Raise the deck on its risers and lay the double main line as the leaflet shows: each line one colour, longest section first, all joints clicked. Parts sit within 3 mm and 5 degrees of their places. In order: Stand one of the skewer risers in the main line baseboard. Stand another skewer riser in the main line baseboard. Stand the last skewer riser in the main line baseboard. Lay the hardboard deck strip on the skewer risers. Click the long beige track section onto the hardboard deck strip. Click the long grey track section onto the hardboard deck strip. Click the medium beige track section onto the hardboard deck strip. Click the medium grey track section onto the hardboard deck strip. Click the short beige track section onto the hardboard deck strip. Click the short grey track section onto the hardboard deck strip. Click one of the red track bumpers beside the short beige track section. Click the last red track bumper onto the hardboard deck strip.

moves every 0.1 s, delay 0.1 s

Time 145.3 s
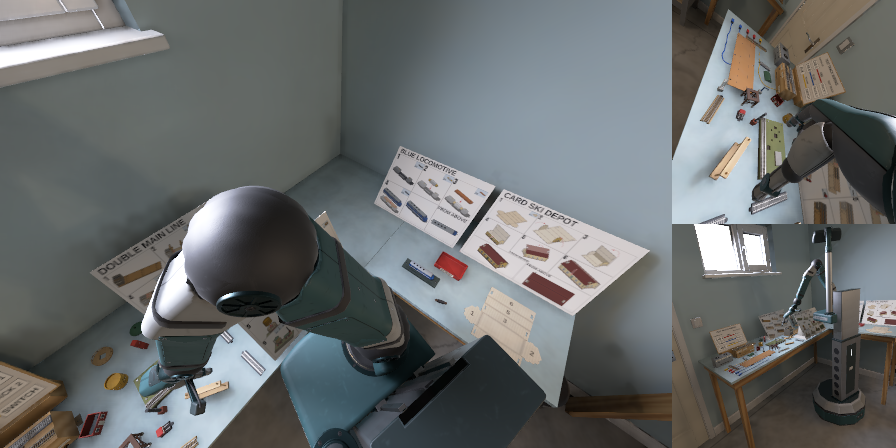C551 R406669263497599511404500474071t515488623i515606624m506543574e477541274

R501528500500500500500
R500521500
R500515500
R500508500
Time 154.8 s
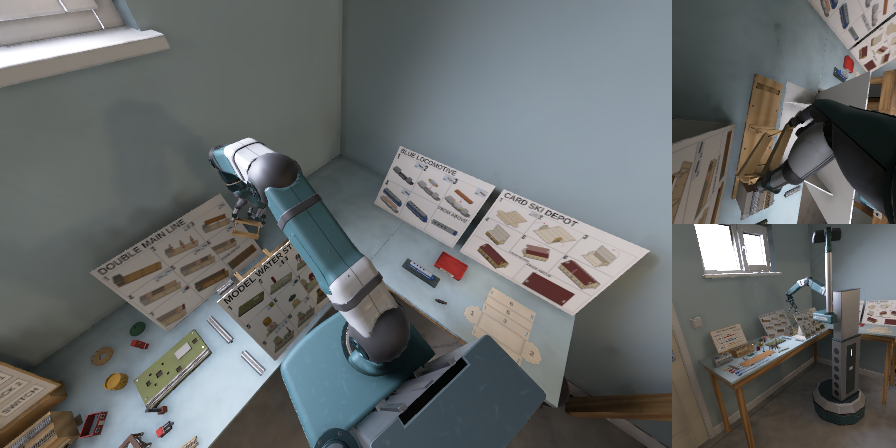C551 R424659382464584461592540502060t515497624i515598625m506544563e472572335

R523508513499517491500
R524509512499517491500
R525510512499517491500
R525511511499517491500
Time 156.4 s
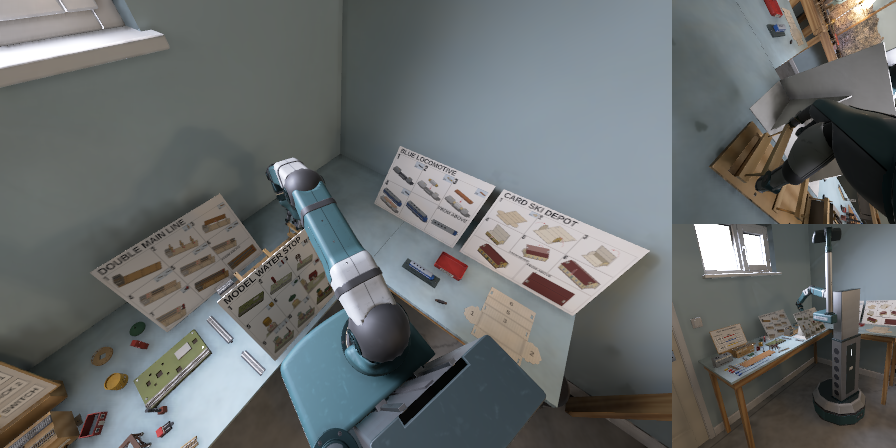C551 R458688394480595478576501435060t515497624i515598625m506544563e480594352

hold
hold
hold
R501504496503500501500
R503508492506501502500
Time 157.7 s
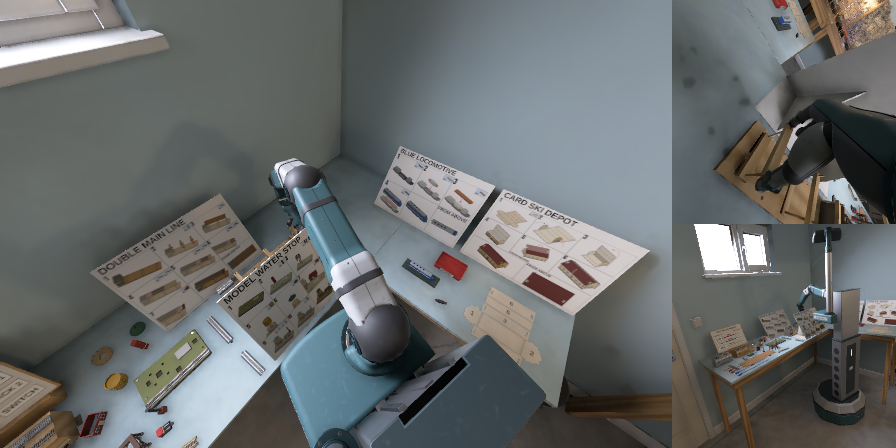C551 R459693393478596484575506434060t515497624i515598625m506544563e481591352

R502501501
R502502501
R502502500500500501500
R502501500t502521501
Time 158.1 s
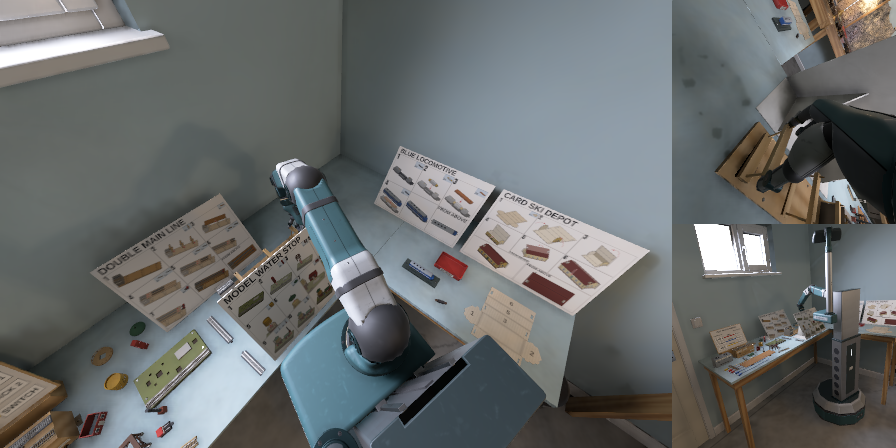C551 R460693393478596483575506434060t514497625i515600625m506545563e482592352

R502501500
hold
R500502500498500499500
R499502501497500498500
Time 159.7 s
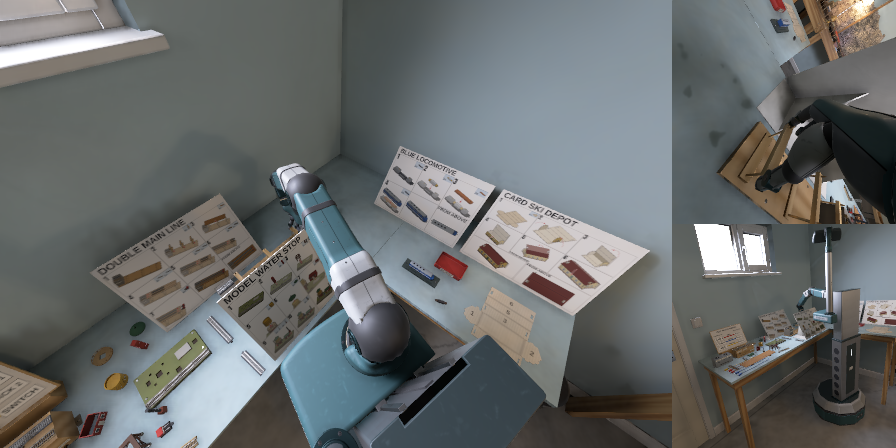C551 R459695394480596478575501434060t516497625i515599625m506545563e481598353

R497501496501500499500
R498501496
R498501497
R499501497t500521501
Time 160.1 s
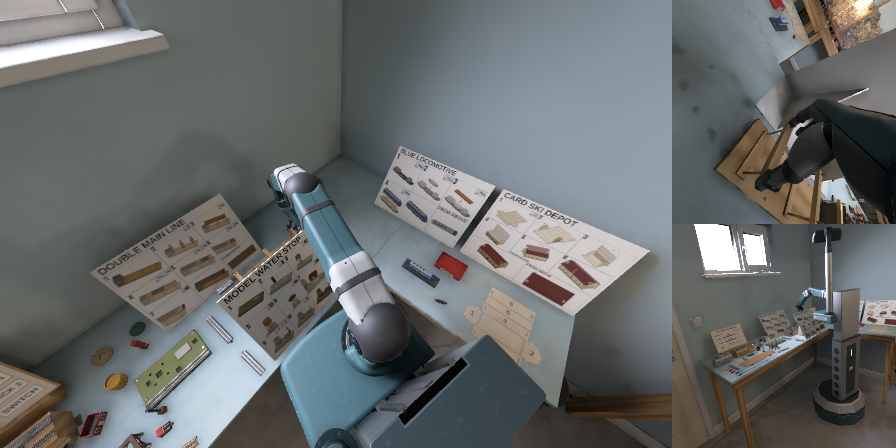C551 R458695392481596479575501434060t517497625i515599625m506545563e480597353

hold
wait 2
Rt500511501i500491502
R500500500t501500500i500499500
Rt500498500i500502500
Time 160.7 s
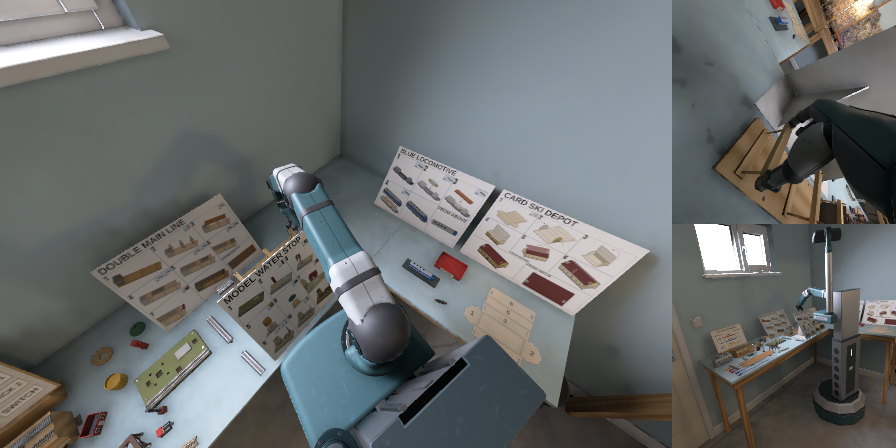C551 R458696392481596479575501434060t516497624i515599625m506545563e479596352

Rt500496500i500504499
Rt499493499i500506499m500499503
Rt499493498m500499506
Rt499496499
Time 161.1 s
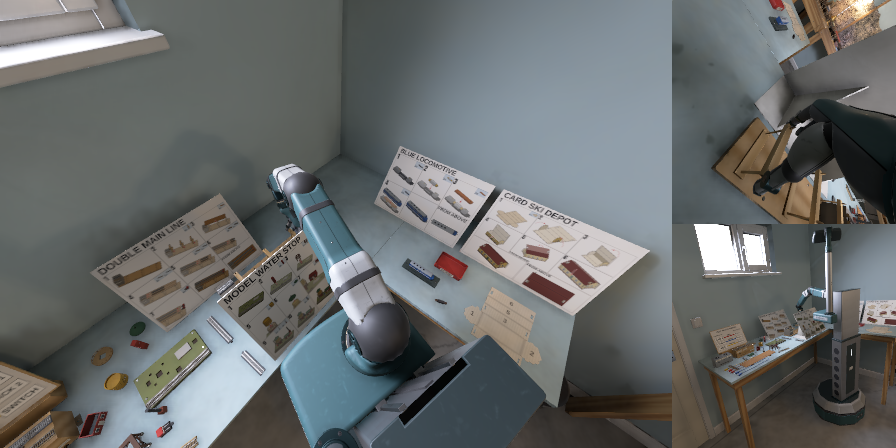C551 R458696392481596479575501434068t516492624i515604624m506545563e479596352

Ri500499500m500500506
Rm500500506
Ri500501500m500499505
hold
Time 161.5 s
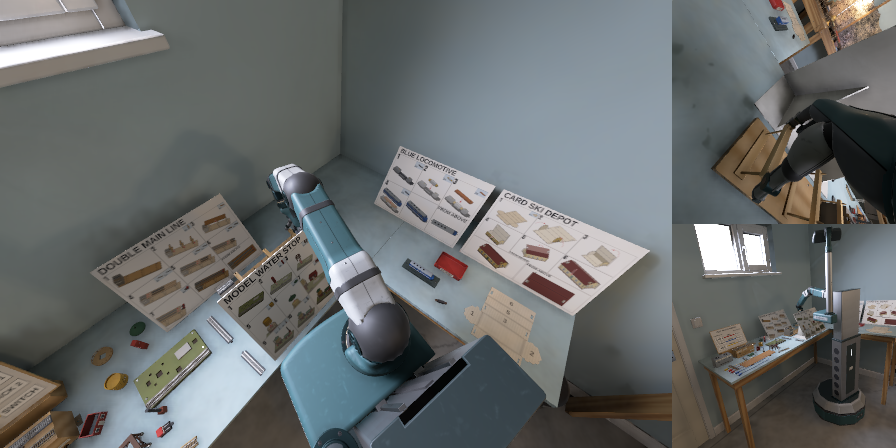C551 R458696392481596479575501434071t515487623i515603624m506544571e479596352

Ri500503499
hold
hold
hold
R500496500i500499500
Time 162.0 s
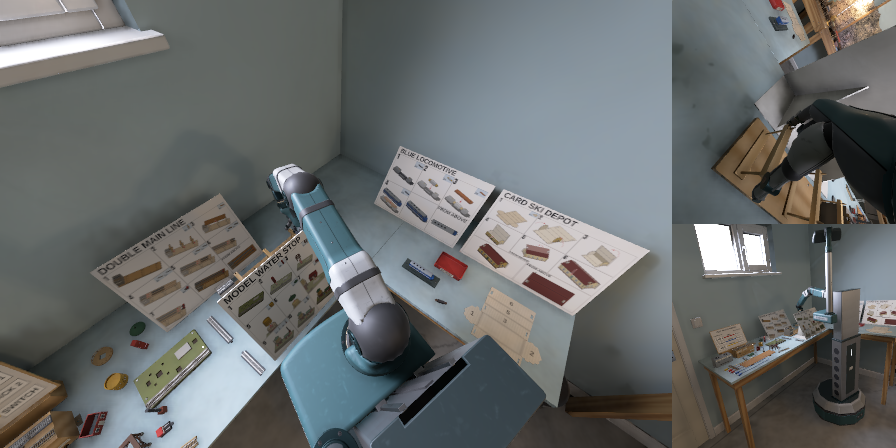C551 R458696392481596479575501434072t515488623i515606623m506543574e479596352

R500491500
R500487500
R500484500
R500481500
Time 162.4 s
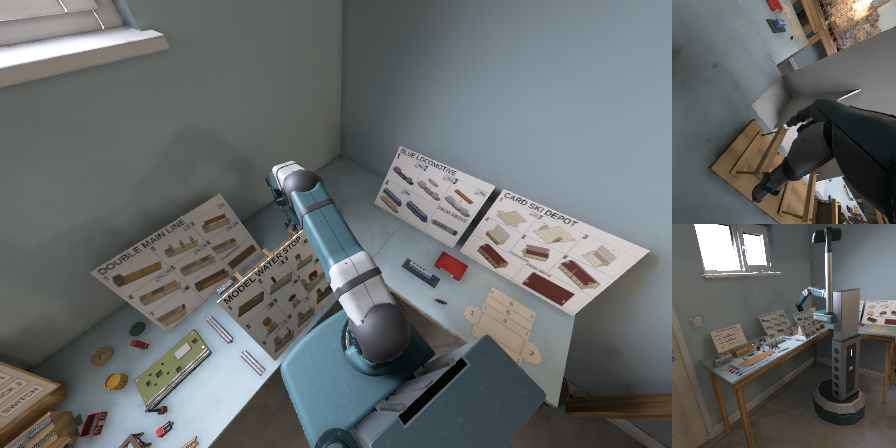C551 R458692392481596479575501434071t515488623i515605624m506543574e480594352

R500477500
R501472500
R500466500
R500466500
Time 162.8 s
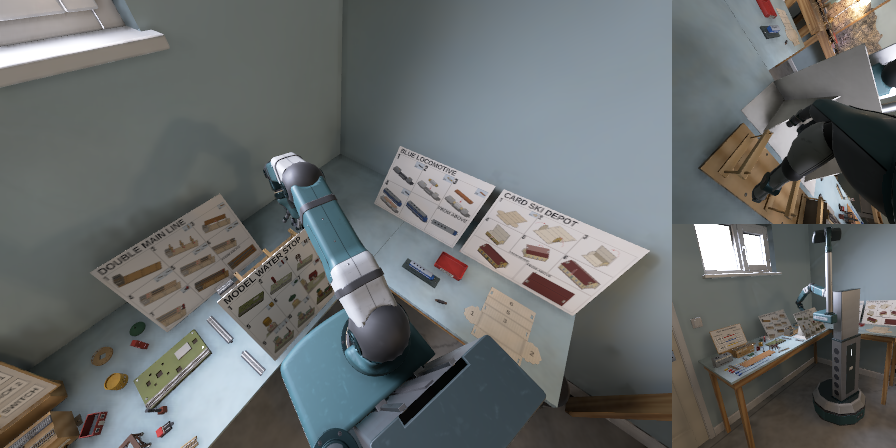C551 R458679392481596480575501434071t515488623i515605623m506543574e481585349

R500470500
R500476500
R500482500
R500490500
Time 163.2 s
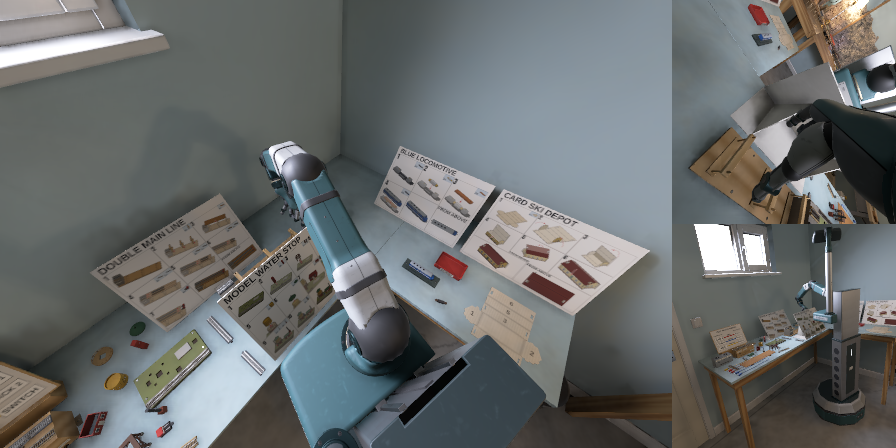C551 R458669392481596479575501434071t515488623i515605623m506543574e482580348

hold
hold
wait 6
Ri501500500m500500502
Ri502501500m499502516
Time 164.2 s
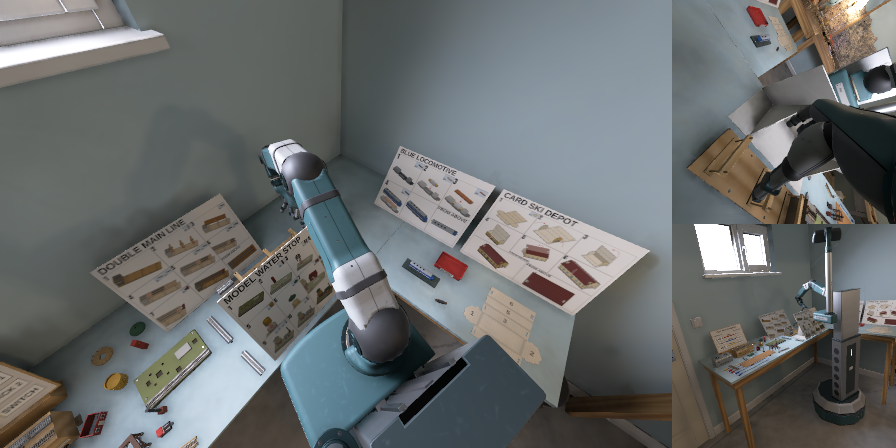C551 R458667392481596479575501434071t515488623i515605624m506543574e482579347

Ri504501500m498517537
Ri505500501m498549547
Ri504500501m499558534
Rm500541513
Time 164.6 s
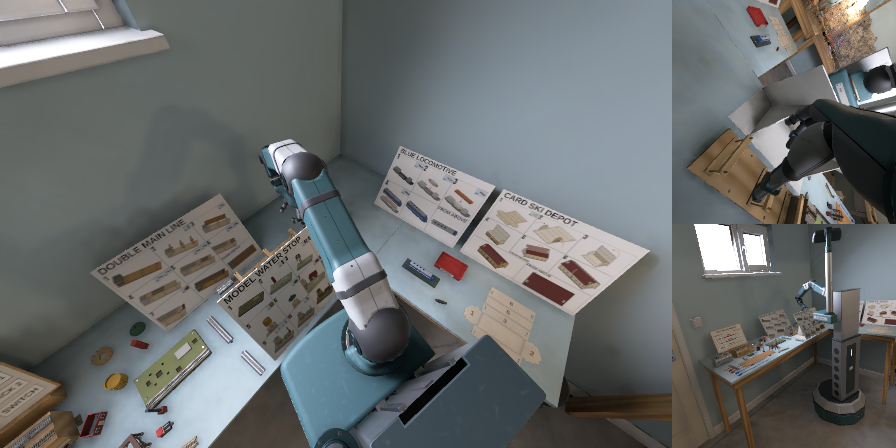C551 R458667392481596479575501434086t515488623i520606624m504572620e482579347

Rm500523501
hold
hold
R497500499500498501500
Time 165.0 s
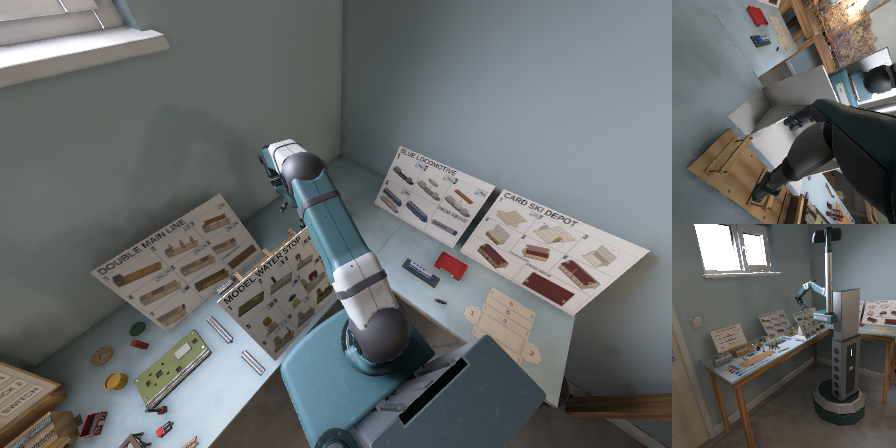C551 R458667392481596479575501434096t515488623i521604625m504606626e482579347

R494500498501496503500
R489500496501492505500
R486500495501490507500
R483500493501487509500
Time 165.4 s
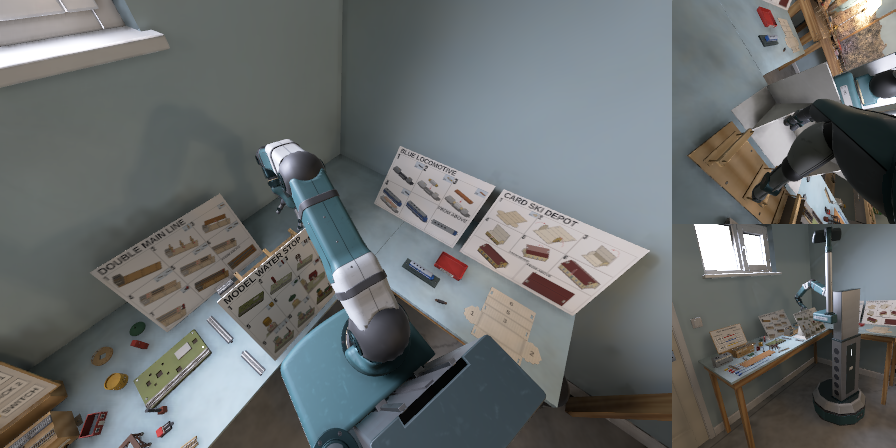C551 R453667390477595478581507442096t515488623i521604625m504607626e481577345

R481500493501486510500
R481500492501485509500
R480499492501485509500
R480500491501485509500
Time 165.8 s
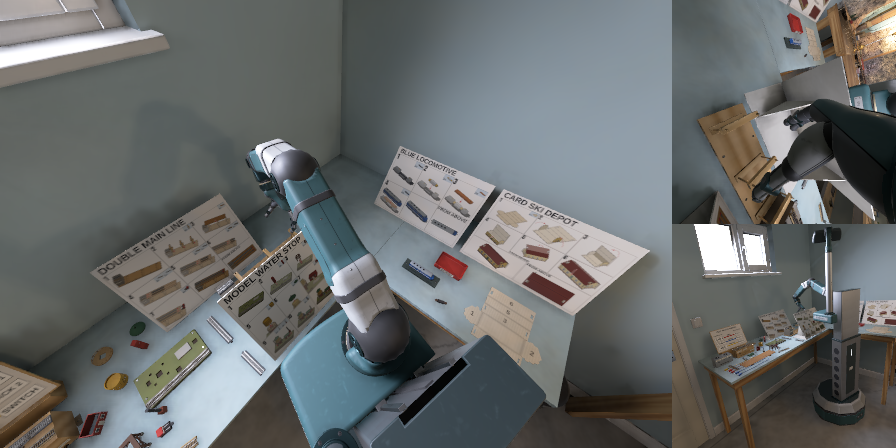C551 R445667387469591473590519461096t515488623i521604625m504607626e478574341

R481500491501485509500
R481500491501484509500
R481500491501484509500
R481501490501484509500
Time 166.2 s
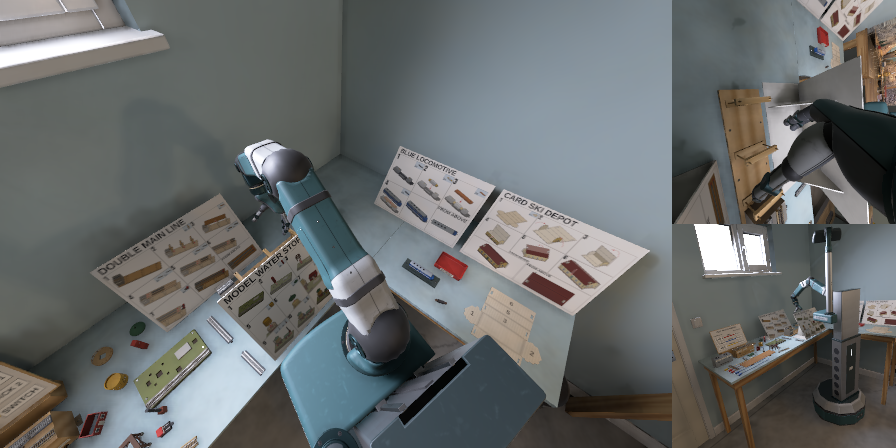C551 R437667383465588468593530480096t515488623i521604625m504607626e476572338

R481500490502484508500
R481500490502484508500
R482500489501484508500
R483500489501485507500
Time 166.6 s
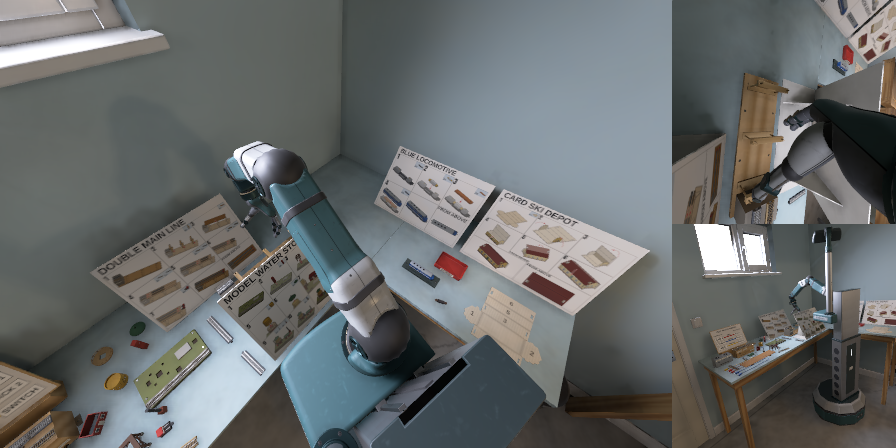C551 R428667378462584461591542503096t515488623i521604625m504607626e473569334

R483500489501485507500
R485500491501487506500
R487500492501489505500
R490500493501490504500
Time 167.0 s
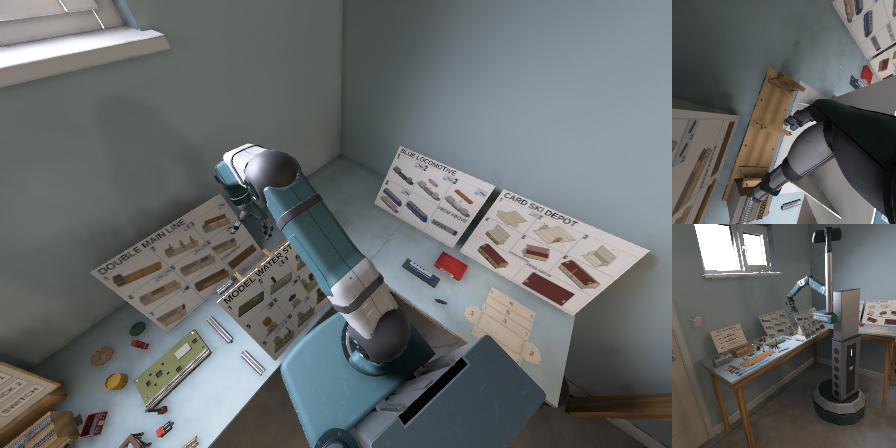C551 R421667374464581454584550522096t515488623i521604625m504607626e471567331

R492500494501492504500
R495500497501495502500
hold
R500500500500500500500
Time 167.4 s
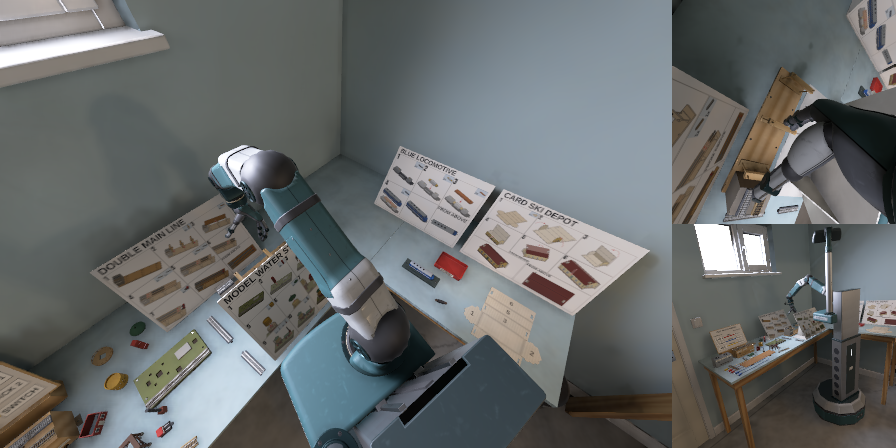C551 R418667371465580452579553531096t515488623i521604625m504607626e470566329

hold
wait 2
R501500501
hold
hold
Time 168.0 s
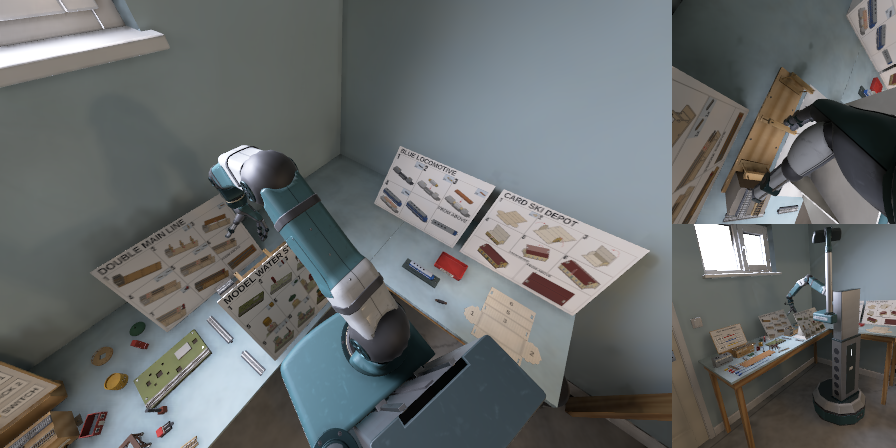C551 R418667371465580452579553531096t515488623i521604625m504607626e470566329

hold
B500500498
B500500493
B500500484
B500500474
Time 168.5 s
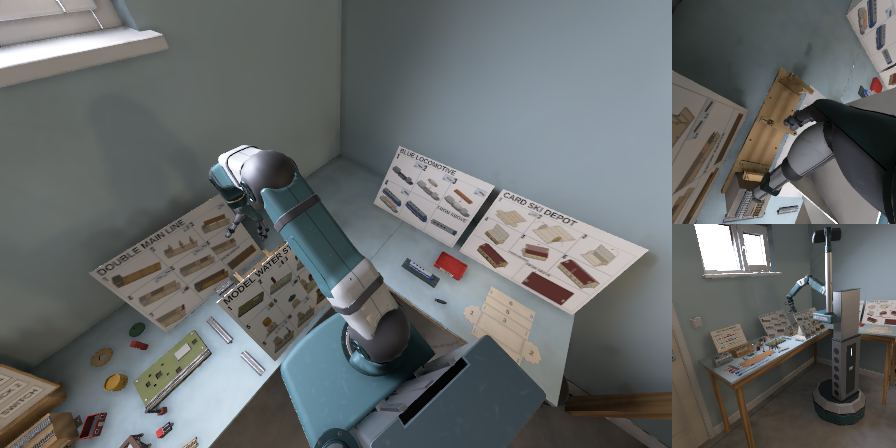C551 R418667371465580452579553531096t515488623i521604625m504607626e470566329

R501500502 B500500464
B500500455
B500500447
R501499501 B500500439
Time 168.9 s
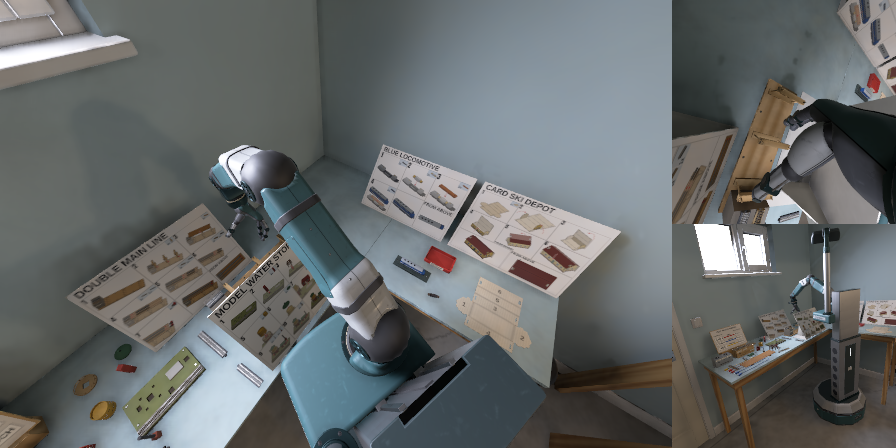C551 R418667372465580452579553531096t515488623i521604625m504607626e470566329

B500500432
B500500427
R501500500 B500500423
R501500500 B500500421
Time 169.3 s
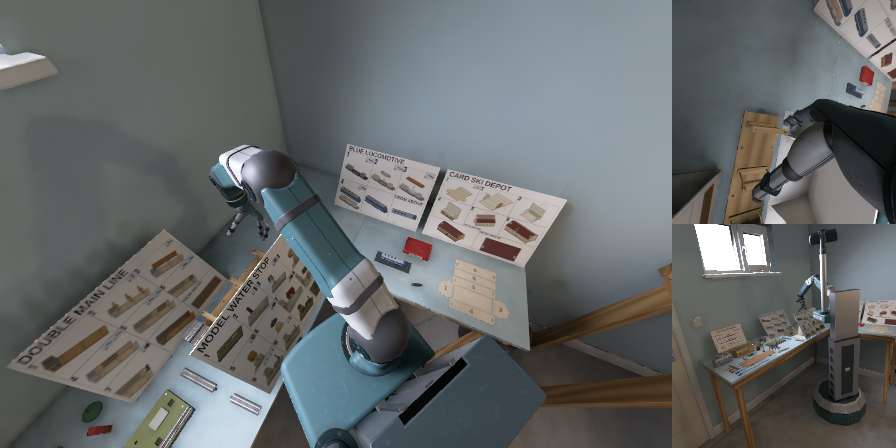C551 R419667372465580452579553531096t515488623i521604625m504607626e470566329

B500500418
B500500417
B500500418
B500500420
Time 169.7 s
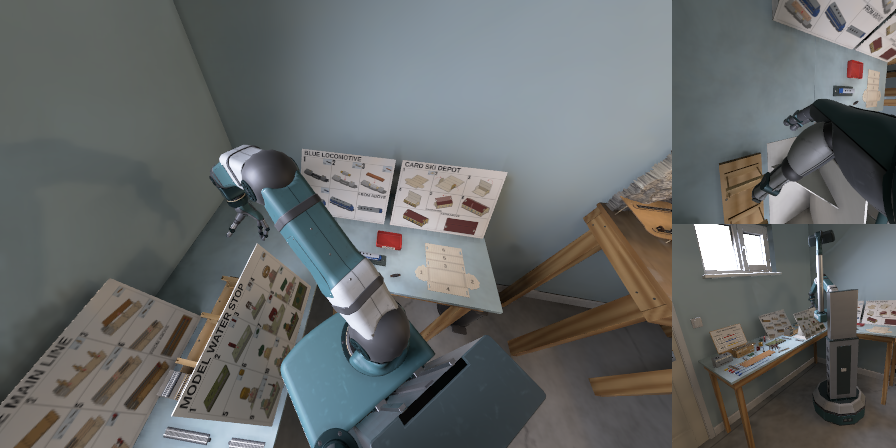C551 R419667372465580452579553531096t515488623i521604625m504607626e472566331

B500500423
B500500427
B500500433
B500500439
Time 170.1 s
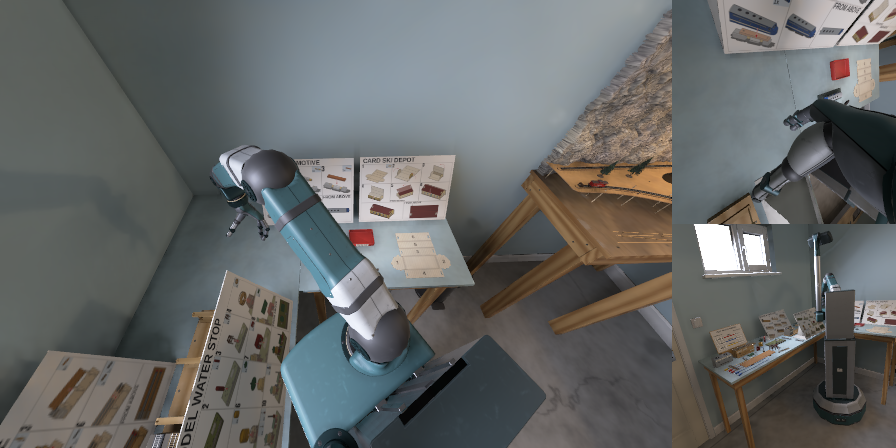C551 R419667372465580452579553531096t515488623i521604625m504607626e471566329

B500500447
B500500455
R499500499 B500500464
B500500473
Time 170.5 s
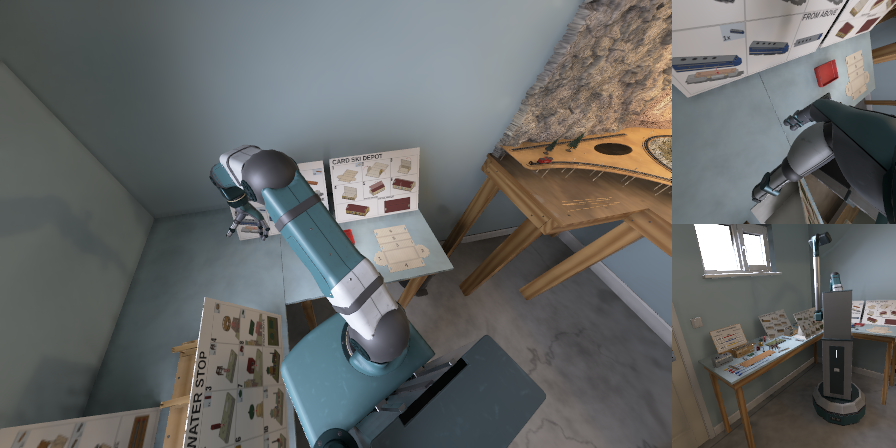C551 R419667372465580452579553531096t515488623i521604625m504607626e471566329

B500500483
R499500498
hold
hold
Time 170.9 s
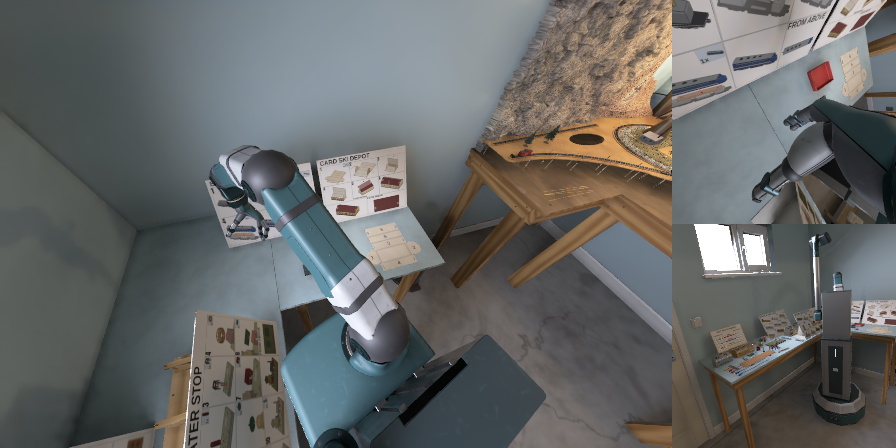C551 R419667372465580452579553531096t515488623i521604625m504607626e470566329

hold
hold
hold
B498500500
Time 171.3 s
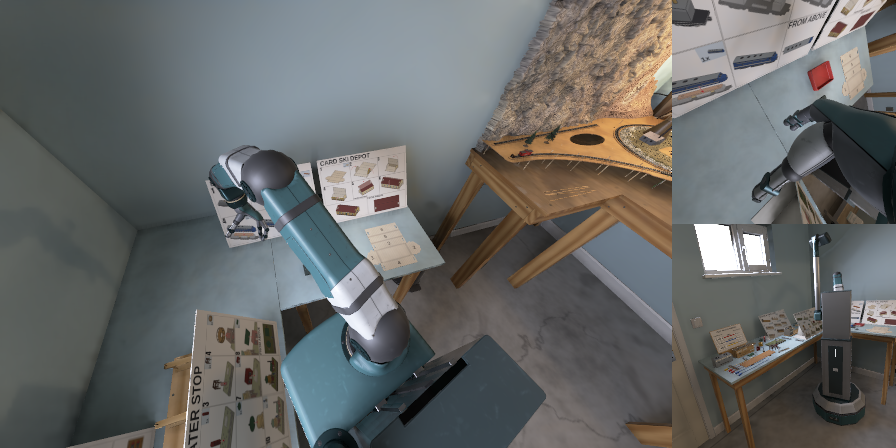C551 R418667371465580452579553531096t515488623i521604625m504607626e470566329

B493500500
B487500499
B482500499
B478500500
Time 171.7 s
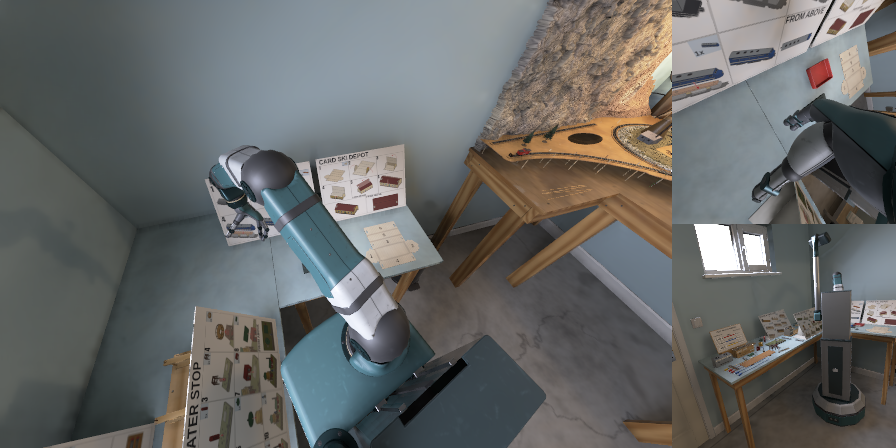C551 R418667371465580452579553531096t515488623i521604625m504607626e470566329

B473500500
B468500500
B464500499
B459500499
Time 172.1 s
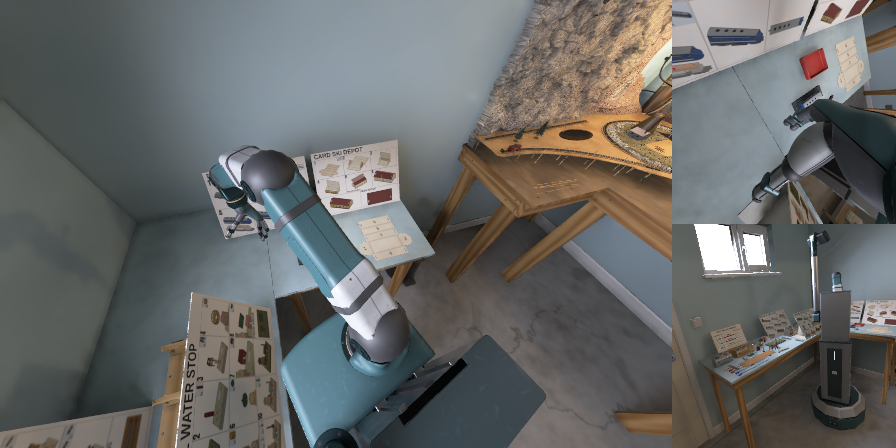C551 R418667371465580452579553531096t515488623i521604625m504607626e470566329

B455500499
B451500499
B447500499
B443500500
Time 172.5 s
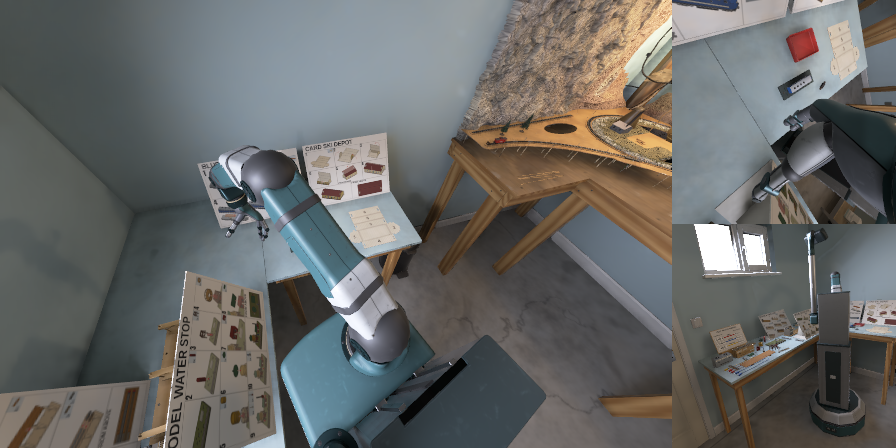C551 R418667371465580452579553531096t515488623i521604625m504607626e469566331

B440500500
B437500499
B434500499
B432500499
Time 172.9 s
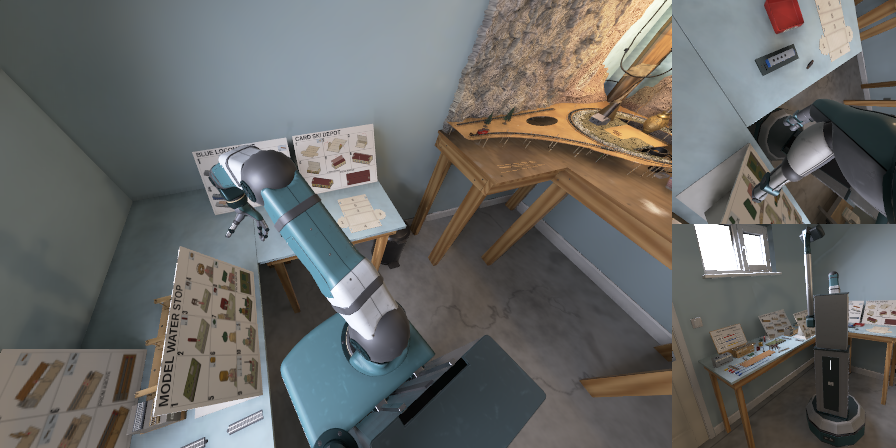C551 R418668371465580452579553531096t515488623i521604625m504607626e470566329

B430500499
B428500499
B426500499
B425500499
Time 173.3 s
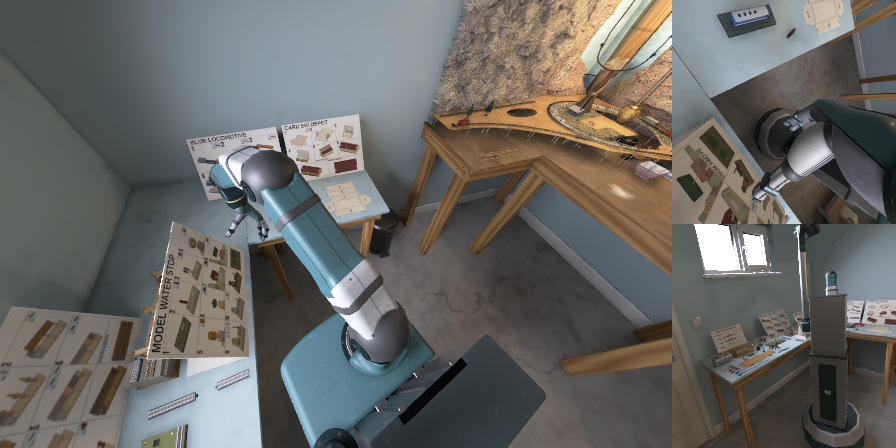C551 R418667371465580452579553531096t515488623i521604625m504607626e468566332

B424500499
B424500499
B423500499
B424500499
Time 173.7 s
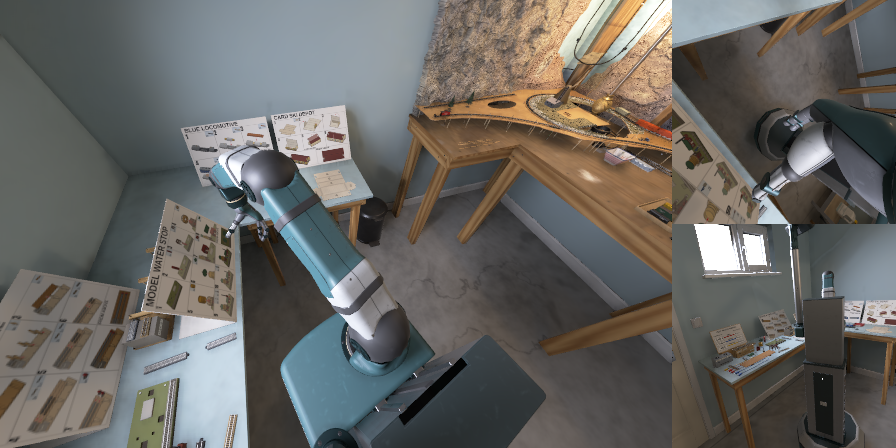C551 R418667371465580452579553531096t515488623i521604625m504607626e468566332

B424500499
B425500499
B426500499
B428500499
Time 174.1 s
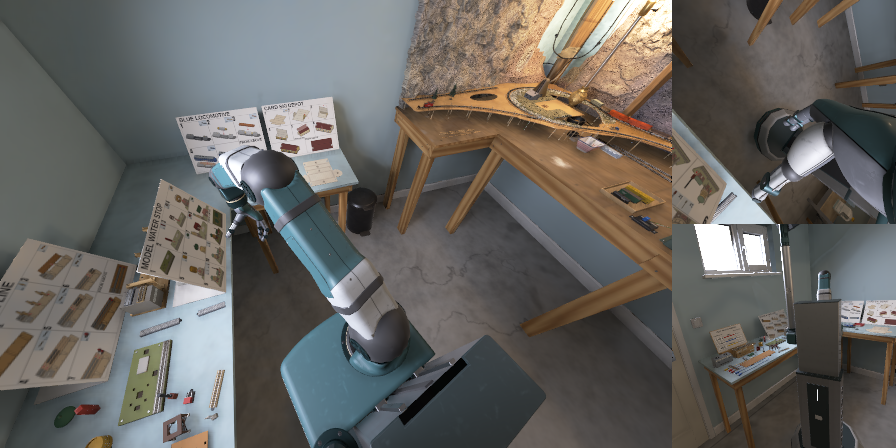C551 R418667371465580452579553531096t515488623i521604625m504607626e468566332

B430500499
B432500499
B435500499
B437500499
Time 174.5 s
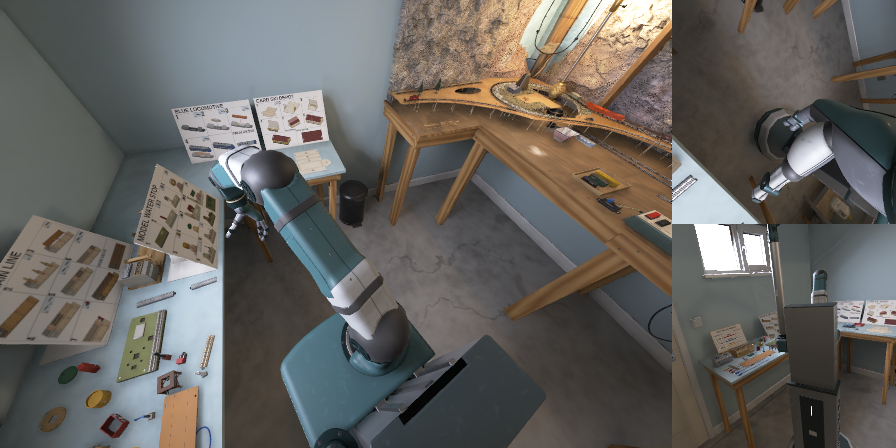C551 R418667371465580452579553531096t515488623i521604625m504607626e470566329

B440500499
B443500499
B447500499
B451500499
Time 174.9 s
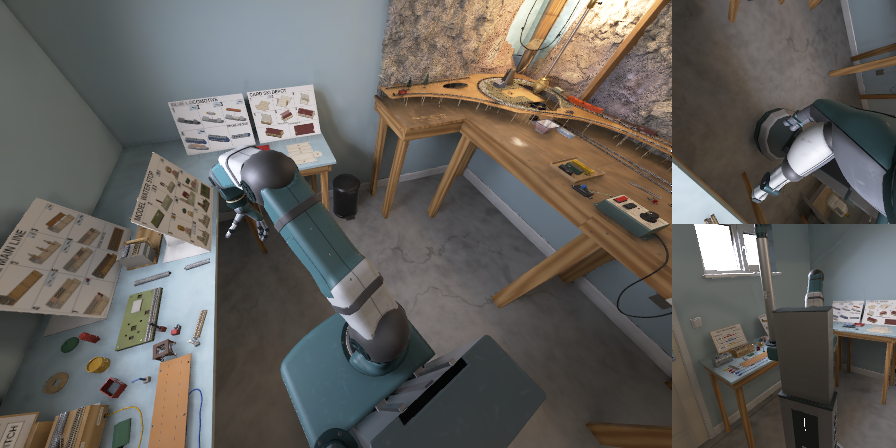C551 R418667371465580452579553531096t515488623i521604625m504607626e469566331

B455500500
B460500500
B464500500
B468500499
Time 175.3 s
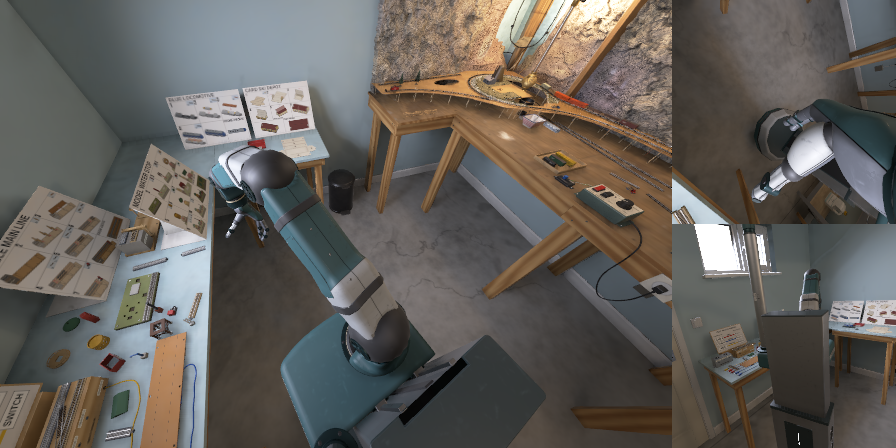C551 R418667372465580452579553531096t515488623i521604625m504607626e469566331

B473500499
B478500500
B483500500
B488500500
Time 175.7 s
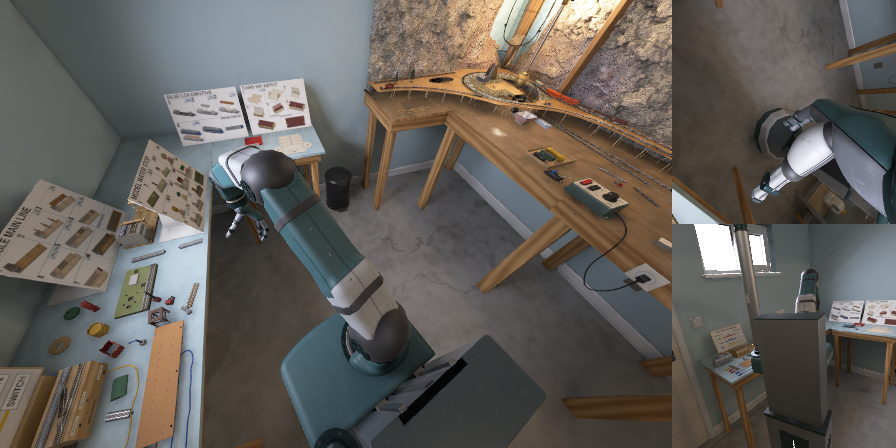C551 R418667371465580452579553531096t515488623i521604625m504607626e470566329

B494500500
hold
hold
hold
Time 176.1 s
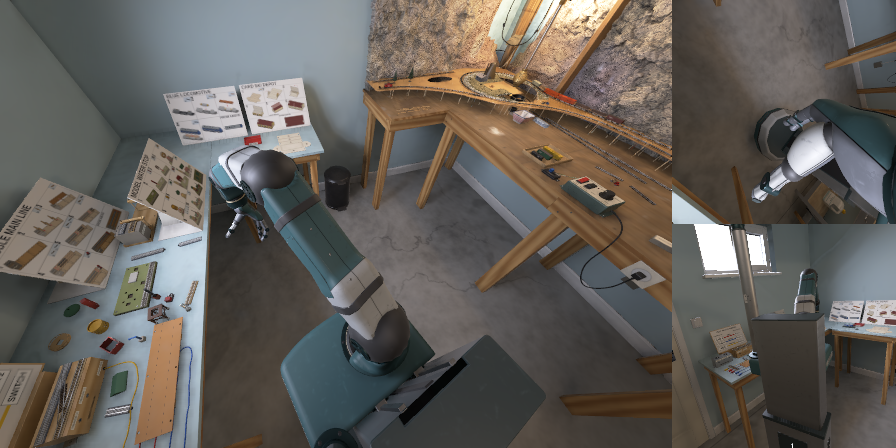C551 R418667371465580452579553531096t515488623i521604625m504607626e470566329

hold
R497500497500497501500
R492500495501493503500
R487500492501489504500
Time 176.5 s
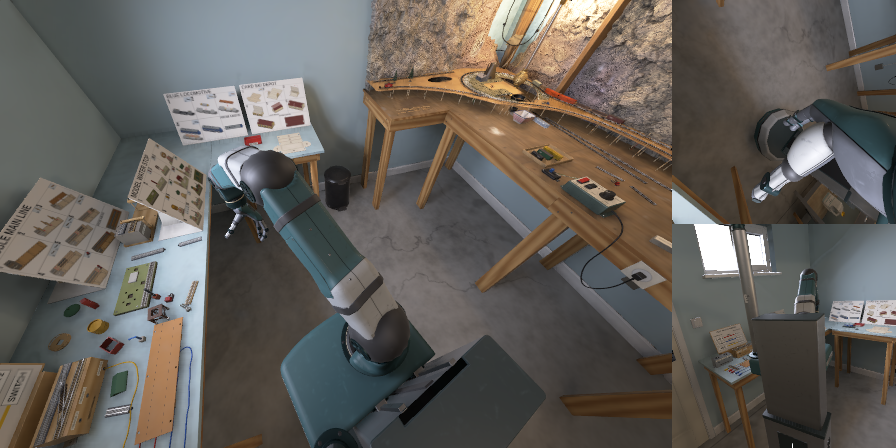C551 R417667370466580450576554535096t515488623i521604625m504607626e470566328

R485500489501487505500
R483500487502484506500
R482500485502483506500
R481500485502482506500
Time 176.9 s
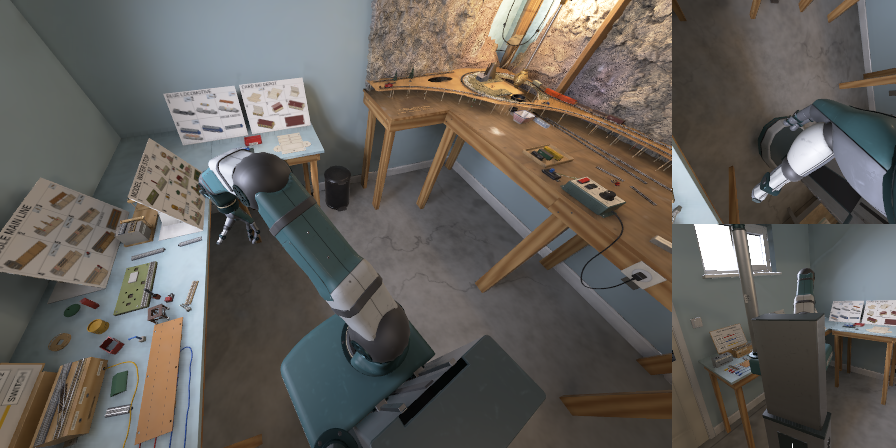C551 R411667366470579446564559550096t515488623i521604625m504607626e468565326

R480500485502482506500
R481500484503482506500
R482500483503482506500
R482500483503482506500
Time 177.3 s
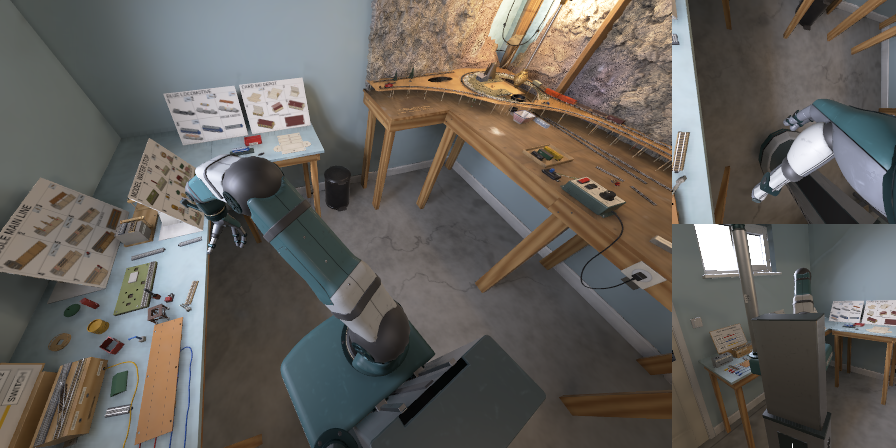C551 R403668358479578442543561566096t515488623i521604625m504607626e466564321

R482500483503482506500
R482500482503482505500
R483500482503482505500
R483501481503482505500
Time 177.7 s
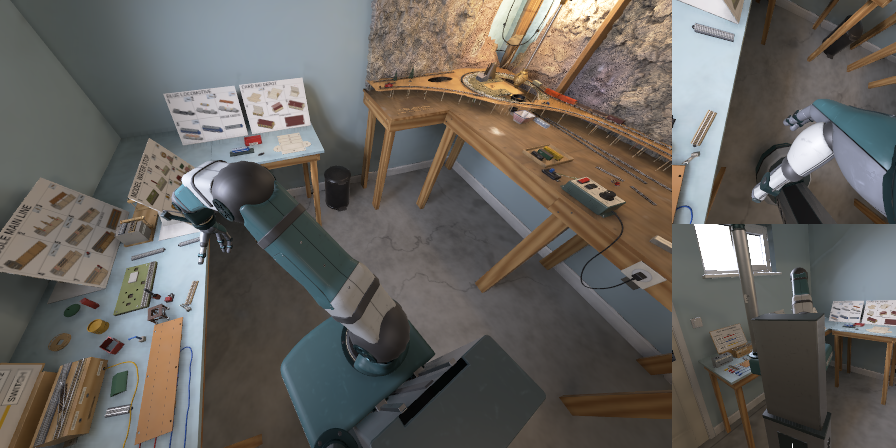C551 R394668350490580440515560578096t515488623i521604625m504607626e463563316

R483501480503482505500
R483501480504482505500
R484501480504482505500
R484500479504482505500
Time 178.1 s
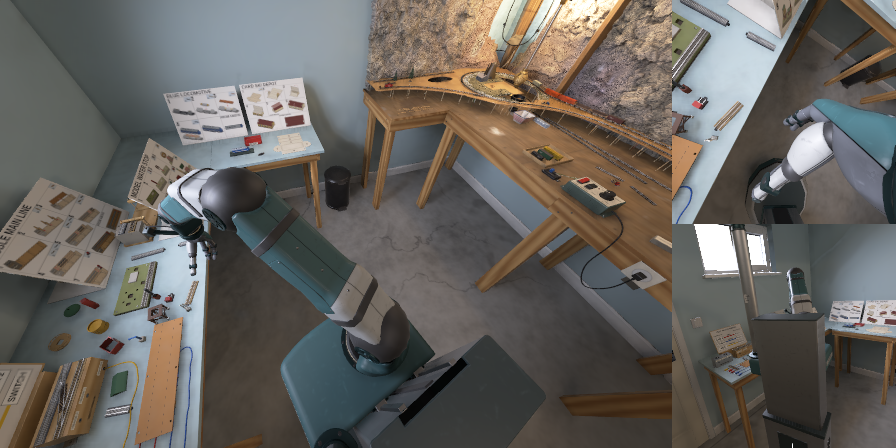C551 R388668343498582443492557582096t515488623i521604625m504607626e461563313

R484500478504482505500
R485501478504482505500
R486501478504482505500
R486501477504482505500
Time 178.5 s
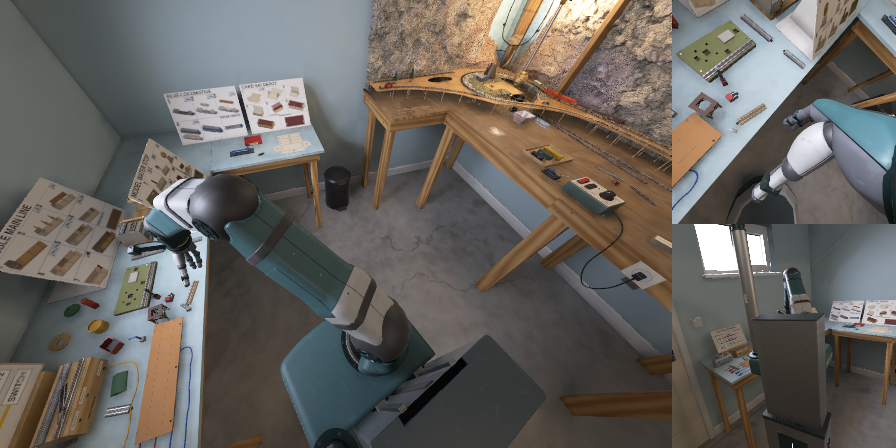C551 R382669334508585449466551579096t515488623i521604625m504607626e459562308

R486501477505483505500
R486502476505483505500
R487502476505482504500
R487502476505482504500
